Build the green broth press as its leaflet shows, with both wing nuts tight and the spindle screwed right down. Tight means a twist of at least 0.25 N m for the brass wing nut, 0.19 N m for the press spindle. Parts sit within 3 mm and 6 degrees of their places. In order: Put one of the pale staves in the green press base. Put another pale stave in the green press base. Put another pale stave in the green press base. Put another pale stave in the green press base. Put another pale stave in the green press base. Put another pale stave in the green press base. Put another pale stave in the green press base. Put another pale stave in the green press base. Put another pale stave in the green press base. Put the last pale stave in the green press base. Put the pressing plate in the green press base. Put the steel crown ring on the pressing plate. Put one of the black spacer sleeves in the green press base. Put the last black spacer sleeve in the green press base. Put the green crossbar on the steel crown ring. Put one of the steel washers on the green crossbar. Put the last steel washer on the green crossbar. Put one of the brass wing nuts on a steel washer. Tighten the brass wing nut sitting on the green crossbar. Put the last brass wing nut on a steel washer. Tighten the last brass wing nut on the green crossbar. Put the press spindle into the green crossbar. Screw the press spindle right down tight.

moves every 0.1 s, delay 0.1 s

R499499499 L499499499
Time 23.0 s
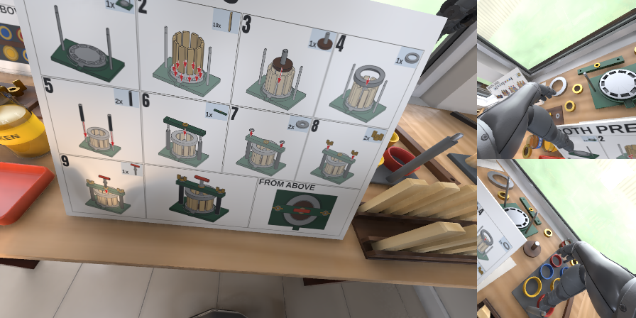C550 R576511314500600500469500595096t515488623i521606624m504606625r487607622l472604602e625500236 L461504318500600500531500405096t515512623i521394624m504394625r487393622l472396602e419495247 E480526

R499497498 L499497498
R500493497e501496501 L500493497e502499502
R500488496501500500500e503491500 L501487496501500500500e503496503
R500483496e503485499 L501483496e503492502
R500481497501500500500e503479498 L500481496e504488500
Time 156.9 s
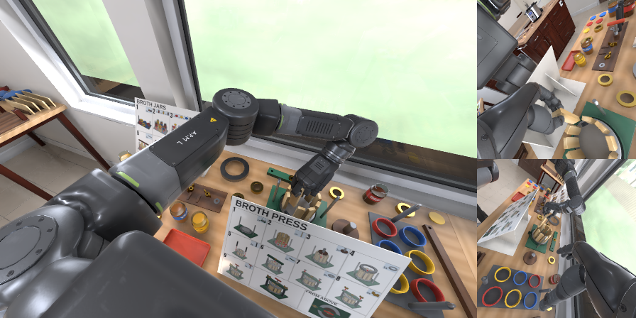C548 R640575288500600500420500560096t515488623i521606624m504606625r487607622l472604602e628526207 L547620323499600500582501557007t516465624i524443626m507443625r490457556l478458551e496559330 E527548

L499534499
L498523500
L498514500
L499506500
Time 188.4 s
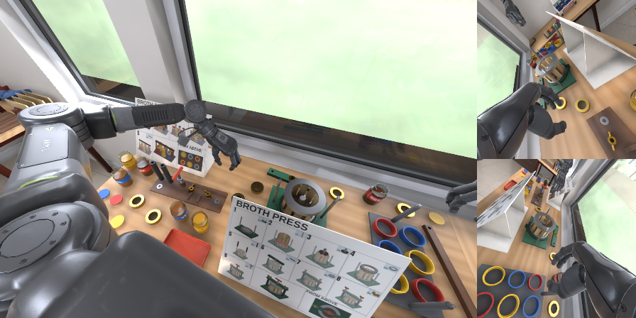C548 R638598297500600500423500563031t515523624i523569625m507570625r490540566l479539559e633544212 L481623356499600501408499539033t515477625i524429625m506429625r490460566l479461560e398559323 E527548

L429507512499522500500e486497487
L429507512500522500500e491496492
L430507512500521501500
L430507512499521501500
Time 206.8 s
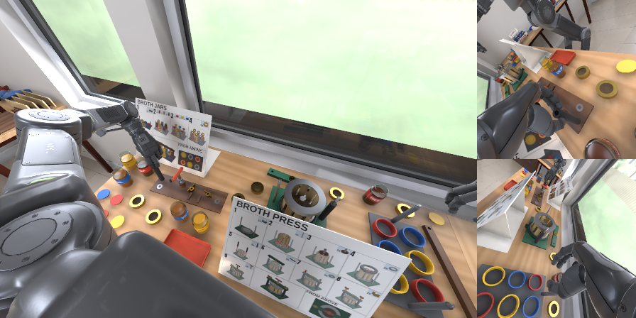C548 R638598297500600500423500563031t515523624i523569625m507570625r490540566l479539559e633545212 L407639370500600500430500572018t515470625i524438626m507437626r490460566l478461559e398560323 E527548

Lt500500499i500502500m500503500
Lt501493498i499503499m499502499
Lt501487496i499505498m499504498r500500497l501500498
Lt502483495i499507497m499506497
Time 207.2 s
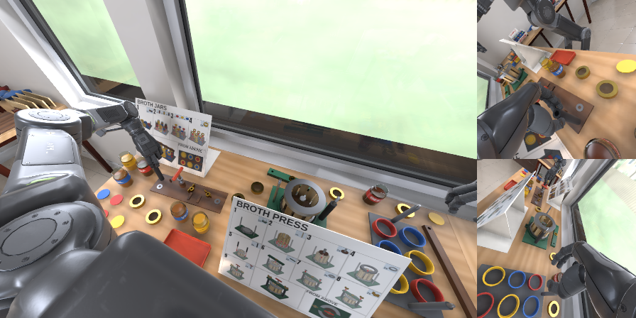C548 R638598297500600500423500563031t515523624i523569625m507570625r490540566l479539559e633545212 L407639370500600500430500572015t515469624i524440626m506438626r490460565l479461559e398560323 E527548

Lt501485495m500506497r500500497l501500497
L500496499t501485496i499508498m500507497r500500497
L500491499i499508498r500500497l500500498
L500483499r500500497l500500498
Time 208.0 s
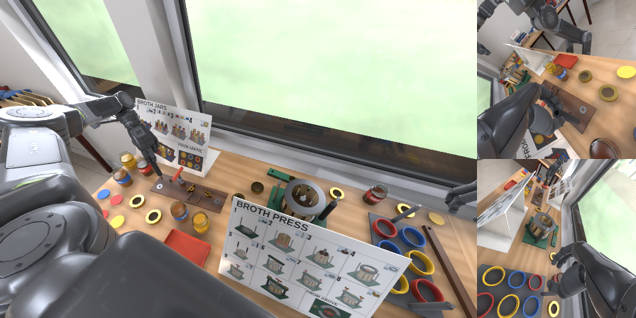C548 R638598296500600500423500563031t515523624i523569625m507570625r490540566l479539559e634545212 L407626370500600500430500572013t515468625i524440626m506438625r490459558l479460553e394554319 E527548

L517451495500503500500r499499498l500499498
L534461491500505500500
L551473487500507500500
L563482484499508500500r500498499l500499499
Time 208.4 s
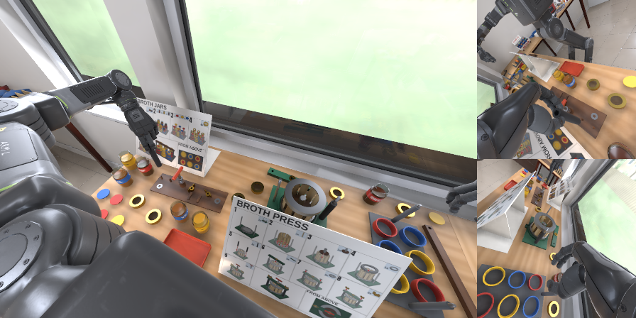C548 R638598297500600500423500563031t515523624i523569625m507570625r490540566l479539559e634545212 L419610368500600501435499576013t515468625i524440626m506438625r490459556l478459551e391550316 E527548

L568486484499509500500
L571487483499510499500e515493514
L571488483500510499500e519490518
L570488483500509499500
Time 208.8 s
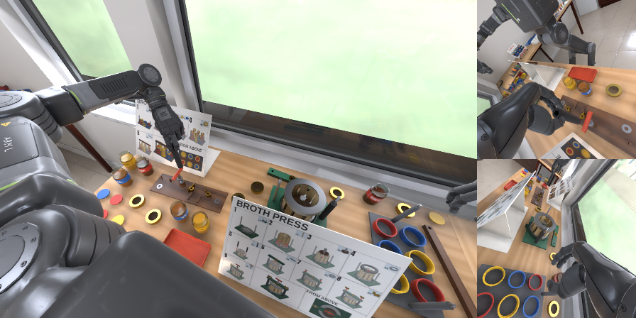C548 R638598296500600500423500563031t515523624i523569625m507570625r490540566l479539559e633545212 L446605361499600500445499584013t515468625i524440626m506438625r490457555l478458551e396548321 E527548

L571488482500509499500
L570488482500509499500
L570487482500510499500e539491526
L570488482500510499500e545489526
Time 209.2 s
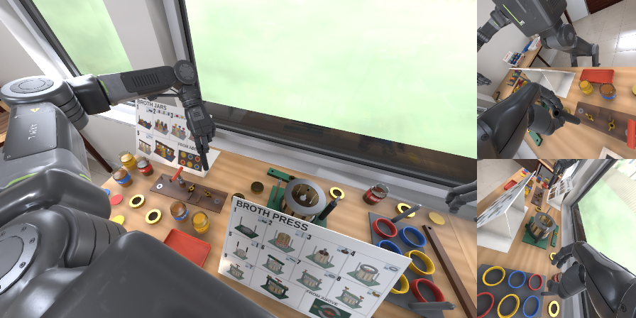C548 R638598296500600500423500563031t515523624i523569625m507570625r490540566l479539559e633545212 L474601355500600500456500590013t515468625i524440626m506438625r490457555l478458551e408545331 E527548

L570487483500510499500e551488525
L570488483500509500500e554492522
L570487483500509499500e558493519
L569488482500509499500e562492515
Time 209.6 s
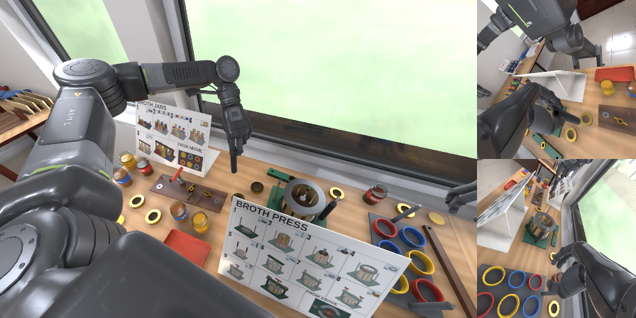C548 R638598296500600500423500563031t515523624i523569625m507570625r490540566l479539559e633545212 L502596348499600500469500595013t515468625i524440626m506438625r490457555l478458551e430541340 E527548

L568488482500510499500e565492510
L568487483500510500500e569495505
L565489483500509500500e569497500
L548497487500506499500e550500497
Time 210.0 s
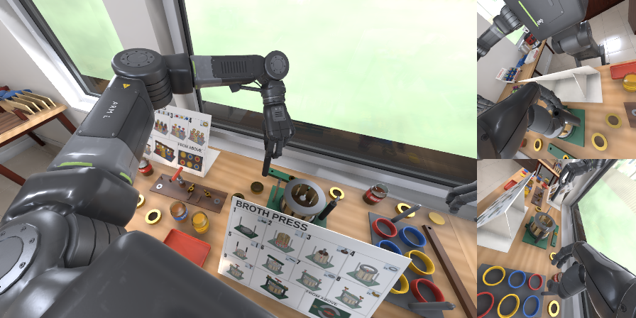C548 R638598296500600500423500563031t515523624i523569625m507570625r490540566l479539559e633545212 L529592342499600500481500598013t515468625i524440626m506438625r490457555l478458551e456539342 E527548

L528504492500504499500
L509506498
hold
L498500500501500499500
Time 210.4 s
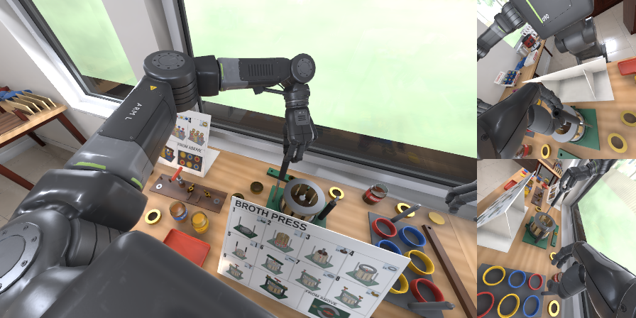C548 R637598296500600500423500563031t515523624i523569625m507570625r490540566l479539559e632545212 L537593340500600499485501599013t515468625i524440626m506438625r490457555l478458551e464540342 E527548

hold
hold
hold
L498500500
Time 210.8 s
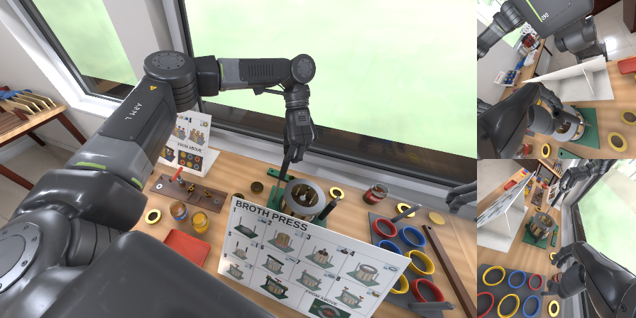C548 R637598296500600500423500563031t515523624i523569625m507570625r490540566l479539559e633545212 L537593340500600500485500599013t515468625i524440626m506438625r490457555l478458551e464540342 E527548

L497501500
L496503500t500486495
L496504500
L497505500
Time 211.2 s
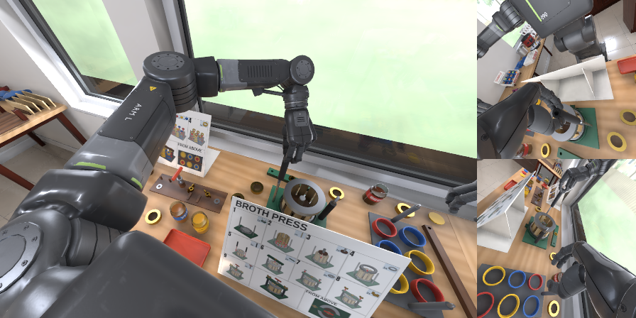C548 R637598296500600500423500563031t515523624i523569625m507570625r490540566l479539559e633545212 L536595340500600500485500599013t514468624i524441625m506438625r490457555l478458551e464541342 E527548

L498505500
L499505500
L499499499
hold
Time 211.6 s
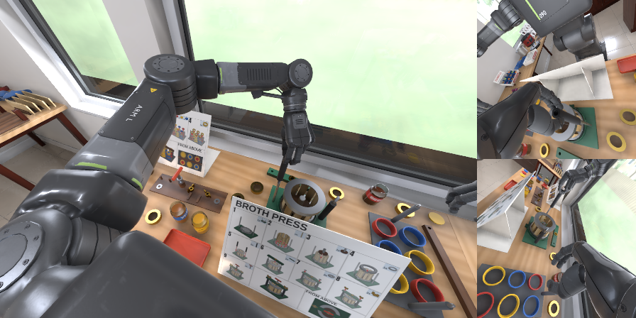C548 R637598296500600500423500563031t515523624i523569625m507570625r490540566l479539559e633545212 L536596340500600500485500599013t514468624i524441625m506439625r490457555l478458551e464541342 E527548

hold
L498499500
hold
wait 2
L499497500
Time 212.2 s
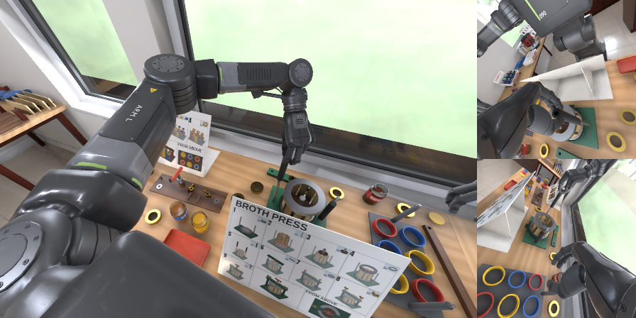C548 R637598296500600500423500563031t515523624i523569625m507570625r490540566l479539559e633545212 L536596340500600500485500599013t514468624i524441625m506439625r490457555l478458551e464541342 E527548

L499494500
L499492499
L498493499
L498495499
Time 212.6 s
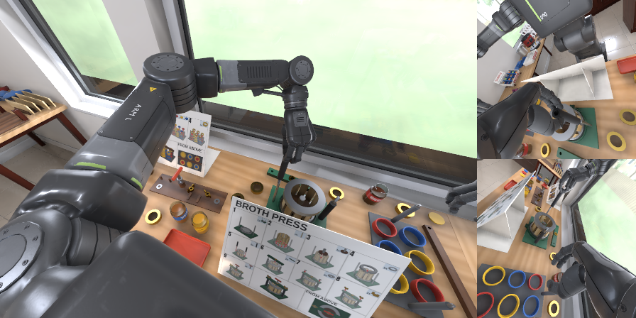C548 R637598296500600500423500563031t515523624i523569625m507570625r490540566l479539559e633545212 L536594340500600500485500599013t514468624i524441625m506438625r490457555l478458551e463541342 E527548

hold
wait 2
Lt502485496i498508497
hold
L497499499
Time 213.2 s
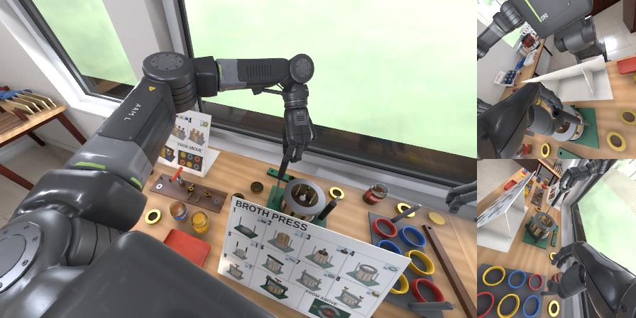C548 R637598296500600500423500563031t515523624i523569625m507570625r490540566l479539559e633545212 L536593340500600500485500599013t514468624i524441625m506439625r490457555l478458551e463540342 E527548

hold
hold
hold
hold
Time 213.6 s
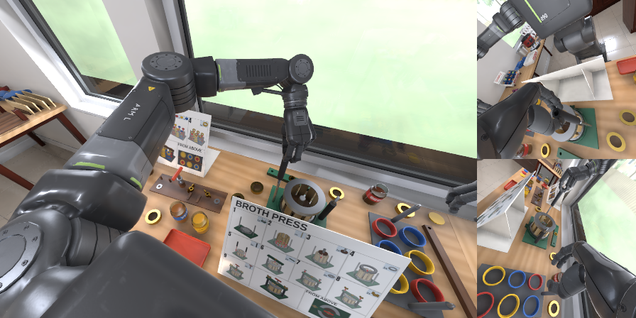C548 R637598296500600500423500563031t515523624i523569625m507570625r490540566l479539559e633545212 L536594340500600500485500599013t514468624i524441625m506439625r490457555l478458551e463540342 E527548

L499500500
L498501500
L498503499
L498503499
L499504499
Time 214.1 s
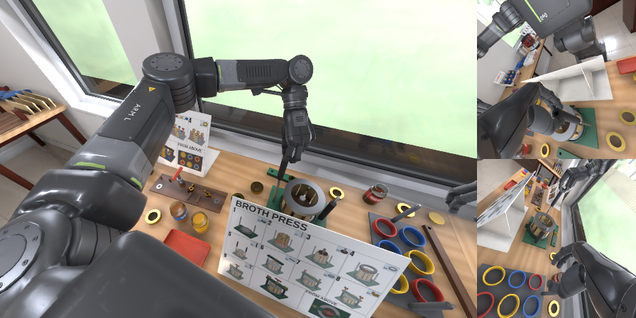C548 R637598296500600500423500563031t515523624i523569625m507570625r490540566l479539559e633545212 L536595340500600500485500599013t514468624i524441625m506439625r490457555l478458551e463541342 E527548

L499504500
L499505499
L498505499
L498504499
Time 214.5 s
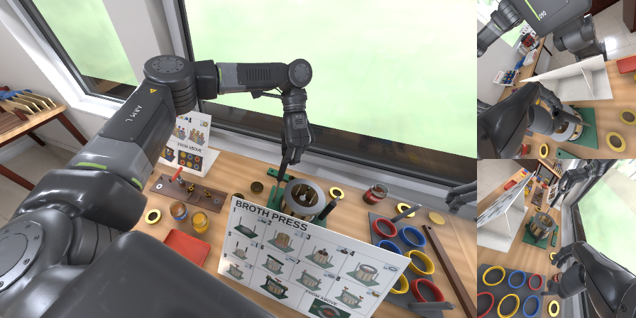C548 R637598296500600500423500563031t515523624i523569625m507570625r490540566l479539559e633545212 L536597340500600500485500599013t514468624i524441625m506439625r490457555l478458551e463542342 E527548

L498503500
L498501500499500499500
hold
L499500499
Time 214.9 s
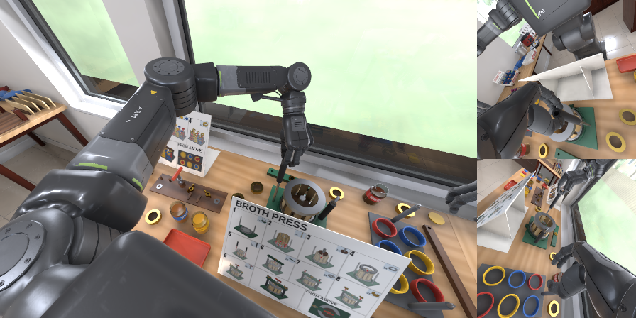C548 R637598296500600500423500563031t515523624i523569625m507570625r490540566l479539559e633545212 L536598340501600499485501599013t514468624i524441625m506439625r490457555l478458551e463543342 E527548

L499499499
hold
hold
L498499500
hold
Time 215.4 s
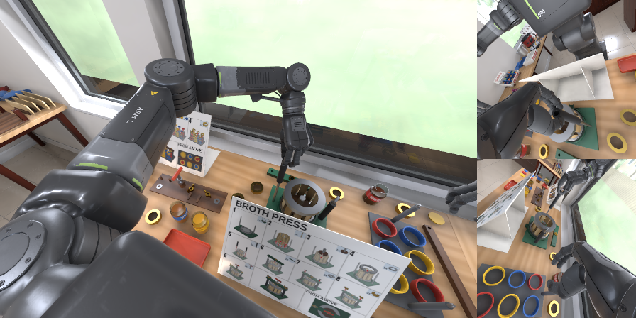C548 R637598296500600500423500563031t515523624i523569625m507570625r490540566l479539559e633545212 L536598340501600499485501599013t514468624i524441625m506439625r490457555l478458551e463543342 E527548

hold
L498499500
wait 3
L499504500
L499510499
L498521499e502506500
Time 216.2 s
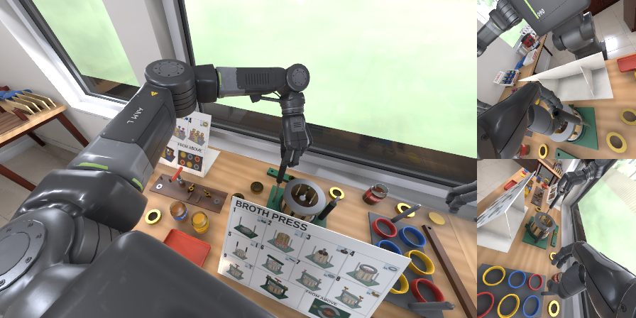C548 R637598296500600500423500563031t515523624i523569625m507570625r490540566l479539559e633545212 L536600340501600499485501599013t514468624i524441625m506439625r490457555l478458551e463545342 E527548

L498529499e503512501
L499536500e504517500
L499537499e505519500
L498539499
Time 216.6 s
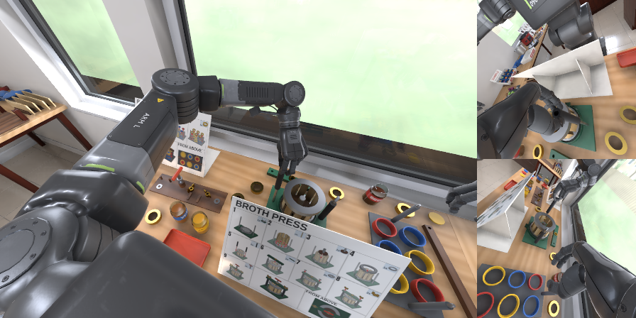C548 R637598296500600500423500563031t515523624i523569625m507570625r490540566l479539559e633545212 L536613340501600499485501599013t514468624i524441625m506439625r490457555l478458551e464550343 E527548

L499539499
L499538500
L499537500
L498532500501500500500e509516498
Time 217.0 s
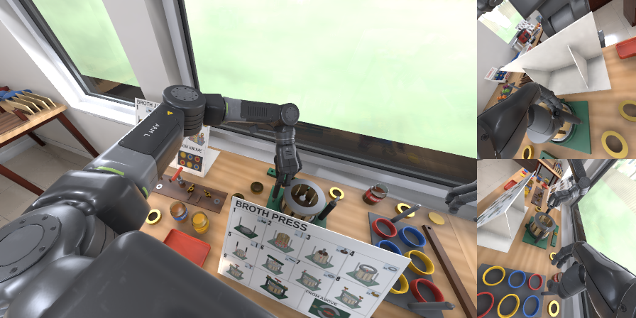C548 R637598296500600500423500563031t515523624i523569625m507570625r490540566l479539559e633545212 L536629340501600499485501599013t514468624i524441625m506438625r490457555l478458551e466560342 E527548

L498525499
L498516500
L498508500
L499502500
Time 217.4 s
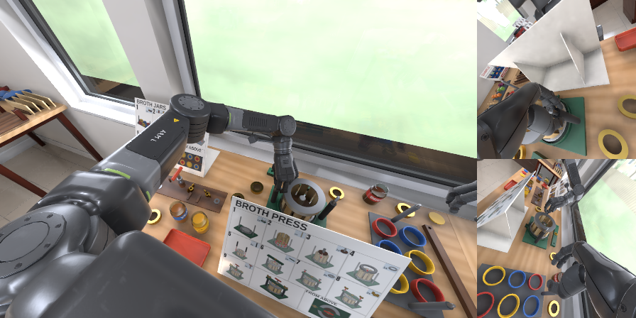C548 R637598296500600500423500563031t515523624i523569625m507570625r490540566l479539559e632545212 L536637340500600500485500599013t514468624i524440625m506438625r490457555l478458551e468563341 E527548

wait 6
L499499499
hold
hold
Lt501493498i499504499m500504499
Lt500499500i500500501m500501500
Lt500501500i500499500m500499500
Lt500501500i500499500m500498500
Lt500502499i500498499m500498499
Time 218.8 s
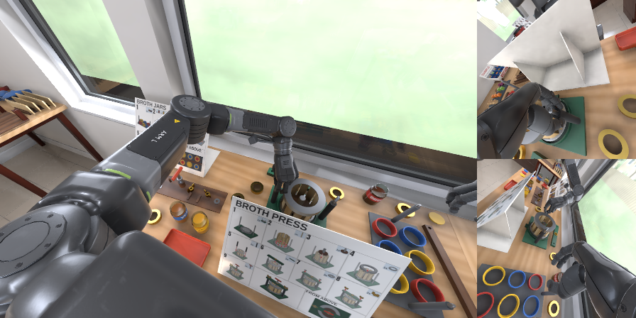C548 R637598296500600500423500563031t515523624i523569625m507570625r490540566l479539559e633545212 L536637340501600500485500599017t514470625i524439626m506437626r490457555l478458551e468563341 E527548

Lt500502500i500497500m500497500
Lt500506500i500492500m500493500r500502504l500502503
Lm500495500r500501503l500501503
Lr500502507l501502506
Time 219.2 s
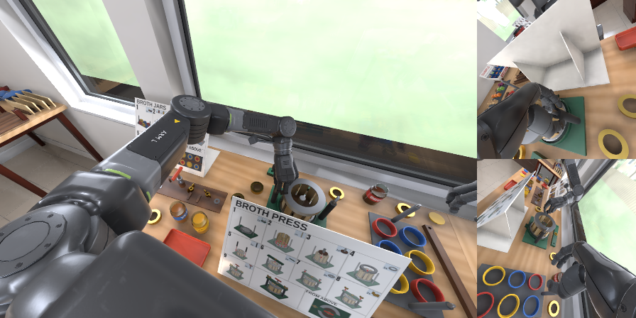C548 R637598296500600500423500563031t515523624i523569625m507570625r490540566l479539559e633545212 L536637340501600500485500599029t514475625i524432626m506431625r490458558l478459553e468563341 E527548

Lt501501500r500501504l501501503
hold
Lr500500502l500500502
L499495500
L499487500r500500502
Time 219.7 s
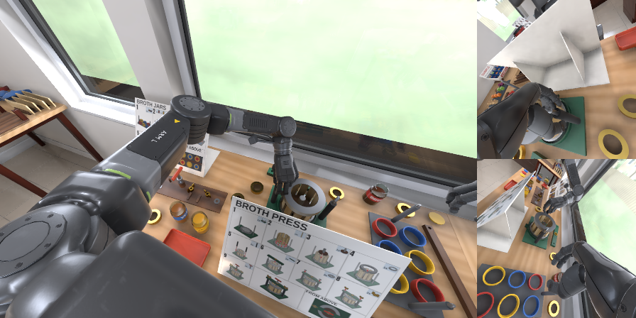C548 R637598296500600500423500563031t515523624i523569625m507570625r490540566l479539559e633545212 L536637340500600500485500599031t515476625i524430626m506431625r490459563l478460557e468563341 E527548

L499480500r500500502l500500502
L498478499
L498482499r500500502l501500501
hold
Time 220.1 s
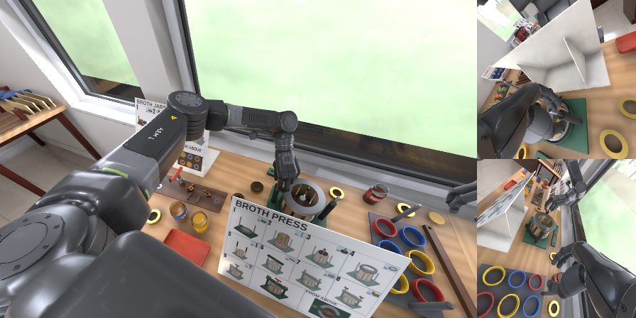C548 R637598296500600500423500563031t515523624i523569625m507570625r490540566l479539559e633545212 L536630340501600500485500599031t515476625i524430626m506431625r490459565l478460559e466559342 E527548

hold
L499499500
hold
hold
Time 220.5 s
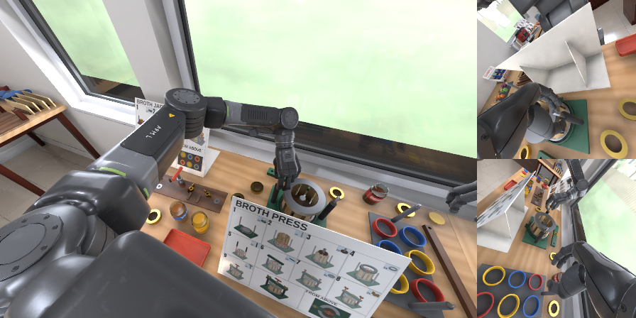C548 R637598296500600500423500563031t515523624i523569625m507570625r490540566l479539559e633545212 L536629340500600500485500599031t515476625i524430626m506431625r490459566l479460559e466559342 E527548

Lt500504501i500495501m500498501r500501501
Lt500515502i499483502m500489502r500504511l501502506
L499499499t500527500i498473500m499478502r498489540l501500525
Lt500530498i497474498m498472500r496458553l497477545
Lt500522497m498478499r497432538l490444538
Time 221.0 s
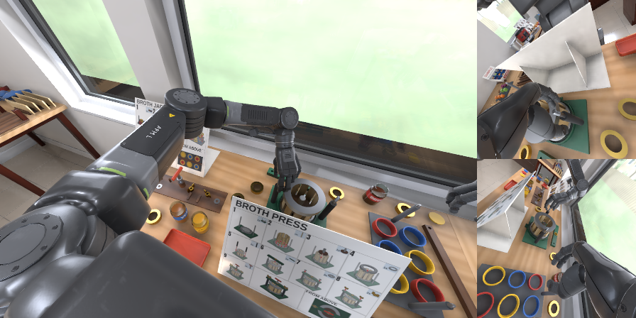C548 R637598296500600500423500563031t515523624i523569625m507570625r490540566l479539559e633545212 L536629340500600500485500599070t515496626i522408627m505414628r489458596l481463578e466559342 E527548

Li499491498m499485498l492439515
Lr501473499l496464498
Lr501492498l501486495
Li500499500
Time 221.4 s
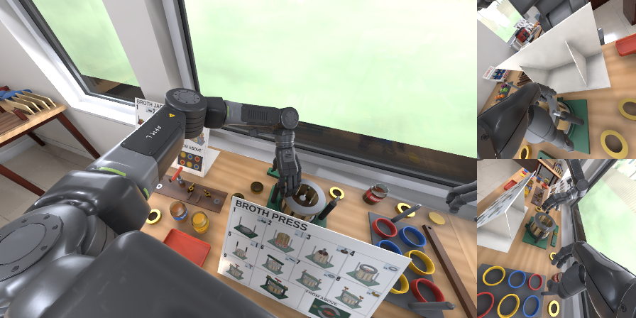C548 R637598296500600500423500563031t515523624i523569625m507570625r490540566l479539559e633545212 L536629340501600500485500599096t515512623i521395624m504394626r487395622l471401605e466559342 E527548

L499498500500499500500t500493502i500502501m500502500r500503500l501514504
L501493502500494500500t500487502i500508501m500508500r500509500l500506503
L504489505500487501500t500484501i500512501m500511500r500513500l500503502e497491501
L508492510500475501500i500512500m500511500r500512500l500502501e493492502
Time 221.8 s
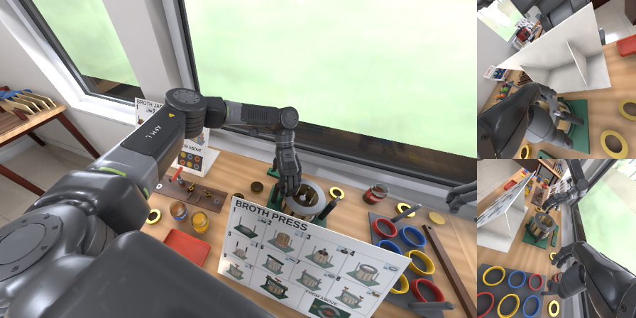C548 R637598296500600500423500563031t515523624i523569625m507570625r490540566l479539559e633545212 L536628341500600500480500598087t515503625i521401626m504400626r488401621l472407607e465558342 E527548

L512499514500465502500t500491500i500510500m500511500r500513500l501511502e490497502
L514503516500459502500t500489500i500511500m500512500r500513500l500511502e487499502
L515503516501458502500t500488500i500511500m500512500r500512500l500510500e488496502
L515502517501457502500t500497500i500506500r500502500l500500499e491492502
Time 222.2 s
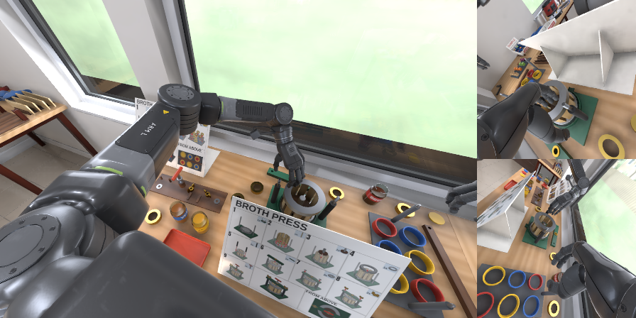C548 R637598296500600500423500563031t515523624i523569625m507570625r490540566l479539559e633545212 L542627346497600499438499578058t515489625i521416626m504415626r488418621l473417610e461556343 E527548

L515503516501458502500t500497500i500501500m500501500r500503500l500502500e494488501
L515503516501457502500t500501500i500502500m500502500r500502500l500501500e498482500
L514503516501458502500r500503500l500503500e506479500
L515502517501458502500t500494499i500505499m500504499e515472497
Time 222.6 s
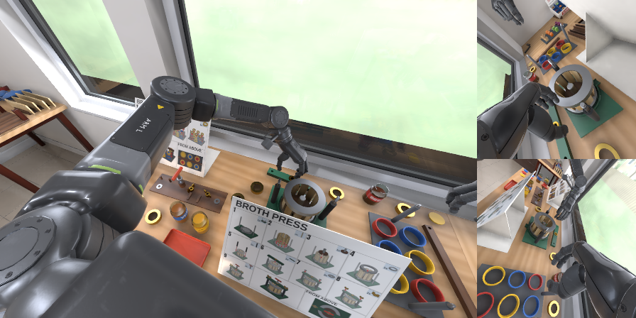C548 R637598296500600500423500563031t515523624i523569625m507570625r490540566l479539559e633545212 L548629353494600498405495531050t515485625i521421626m504420626r488422621l473420609e461550343 E527548

L515504516501458502500t500499500i500501500m500501500r500501500e528465493
L516502516501458502500t500494500i500503500m500502500e543456486
L515503516501458502500t500501500i501500500e555454477
L512501515501463502500i500501500e551467477
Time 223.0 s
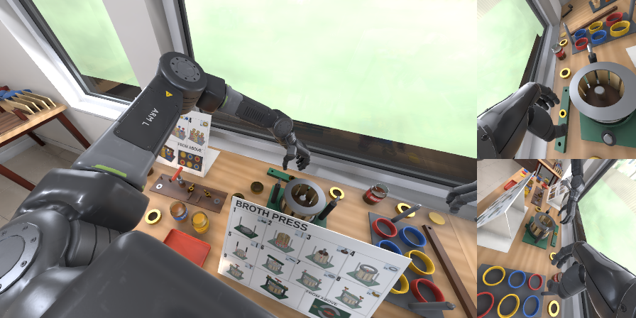C548 R638598296500600500423500563031t515523624i523569625m507570625r490540566l479539559e633545211 L554631359493600494403492475043t515481625i521424625m504423625r488423621l473421609e475535338 E527548

L510501513501469502500t500502500i500499500e536484482
L508501511501473502500e524498489
L509504512501471502500e523507491
L511508512501468502500e522516493
